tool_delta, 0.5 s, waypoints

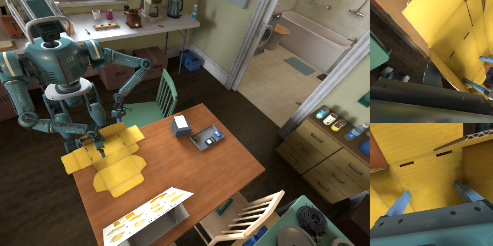R -388 1132 658, 0 100 0, -59 0 81, 110. L -307 1129 863, 6 87 -49, -34 -45 -83, 0. Base. Camera 1147, 12 76 64, 99 -16 0

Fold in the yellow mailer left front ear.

R500500511500500500501 L541534500504496500501 B500500500
